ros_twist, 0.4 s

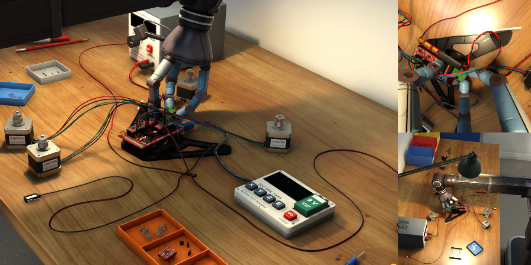R 26 733 42, 2 -29 -96, -13 95 -29, 36, tips 0 -46 147, 14 7 148, -14 8 149. Camera 882 102 589, -68 55 -49, 61 79 4

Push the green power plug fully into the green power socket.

twist: {linear: {x: 0.002, y: 0.000, z: 0.000}, angular: {x: 0.00, y: 0.00, z: 0.00}}
gripper: {position: 0.018}
thumb: {thumb_x: 0.000, thumb_y: 0.022, thumb_z: -0.007}
index: {index_x: -0.008, index_y: -0.005, index_z: -0.005}
middle: {middle_x: 0.013, middle_y: -0.007, middle_z: -0.007}
